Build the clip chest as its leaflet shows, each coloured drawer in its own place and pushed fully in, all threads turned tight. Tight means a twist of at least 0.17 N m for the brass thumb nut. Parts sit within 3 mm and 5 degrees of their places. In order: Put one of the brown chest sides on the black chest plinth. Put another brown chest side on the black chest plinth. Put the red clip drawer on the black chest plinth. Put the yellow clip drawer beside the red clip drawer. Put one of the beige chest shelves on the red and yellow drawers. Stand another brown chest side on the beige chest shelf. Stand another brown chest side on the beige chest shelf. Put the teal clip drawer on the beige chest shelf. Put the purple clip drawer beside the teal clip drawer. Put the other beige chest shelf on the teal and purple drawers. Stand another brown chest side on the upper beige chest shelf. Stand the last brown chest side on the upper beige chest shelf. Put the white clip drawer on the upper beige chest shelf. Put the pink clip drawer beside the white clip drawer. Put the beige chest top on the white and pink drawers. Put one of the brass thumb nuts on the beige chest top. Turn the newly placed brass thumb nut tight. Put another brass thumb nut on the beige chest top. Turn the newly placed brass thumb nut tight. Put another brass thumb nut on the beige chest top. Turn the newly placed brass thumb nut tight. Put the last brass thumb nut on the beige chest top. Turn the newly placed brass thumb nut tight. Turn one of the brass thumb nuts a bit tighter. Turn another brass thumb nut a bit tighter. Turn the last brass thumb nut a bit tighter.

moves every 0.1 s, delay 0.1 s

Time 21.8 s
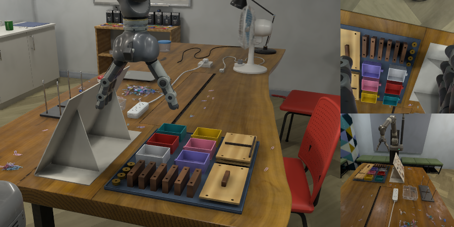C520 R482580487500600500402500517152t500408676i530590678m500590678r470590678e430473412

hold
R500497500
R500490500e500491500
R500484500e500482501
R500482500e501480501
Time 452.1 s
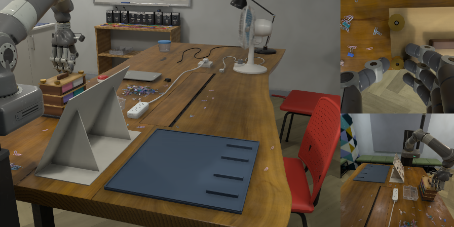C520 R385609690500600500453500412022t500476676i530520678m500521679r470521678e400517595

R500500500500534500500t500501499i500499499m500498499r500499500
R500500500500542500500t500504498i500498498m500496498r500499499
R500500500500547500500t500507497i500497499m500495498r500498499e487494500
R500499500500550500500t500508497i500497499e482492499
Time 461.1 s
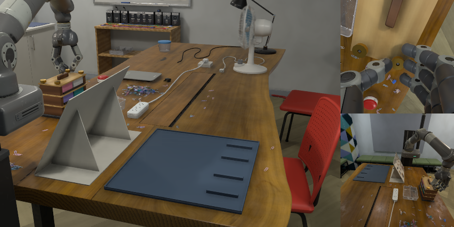C520 R385609690500600500403500524018t500480675i530515677m500521679r470515676e392514595

R500500500500550500500i500499500r500499500
R500500500500550500500
R500500500500550500500
R500500501500550500500
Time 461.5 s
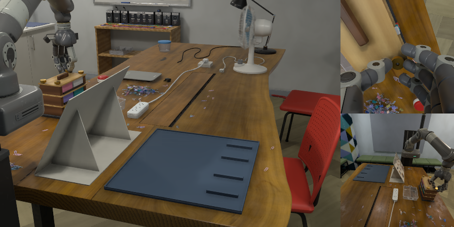C520 R385609690500600500447500585018t500480675i530514677m500521679r470515676e388513595

R500500501500551499500m500491497
R501500500500551499500
R501500500501550500500
R501500500501550500500
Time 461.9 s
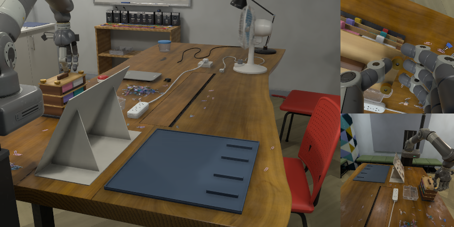C520 R385609690500600500522500598018t500479675i530514677m500521679r470514676e384513595

R501499500500551500500
R501500500500552500500
R501500500500553500500
R501499500500553499500
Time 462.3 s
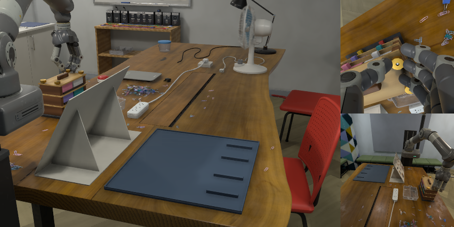C520 R385609690500600500585500553018t500479675i530514677m500521679r470514676e379513596

R501500500500552499500
R501500500500552500500
R501500500500553500500
R501500499500553500500
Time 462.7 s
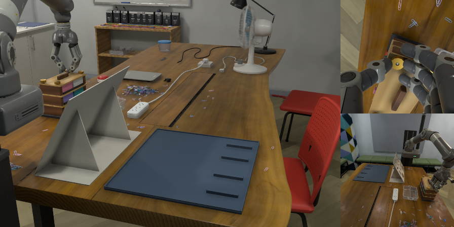C520 R385609691500600500597500475018t500479675i530514677m500520679r470514676e374514596

R501500499500553499500
R501500499500553499500
R501500499500553500500
R501500499500553500500
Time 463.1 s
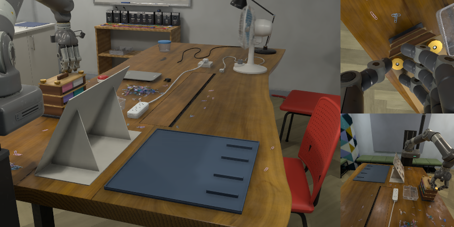C520 R385609691500600500547500412018t500479675i530514677m500520679r470514676e369515596

R500500499500553500500
R500500499500553500500
R500499499500548500500
R500500500499537500500t500507498
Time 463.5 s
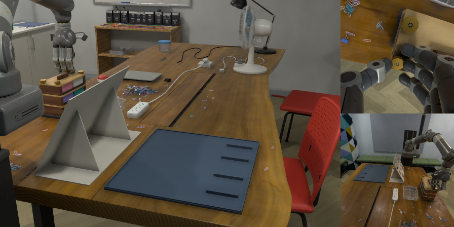C520 R385609690500600501469500405018t500479675i530514677m500520679r470514676e364518596

R500500500499524500500
R500499500500511499500
hold
hold
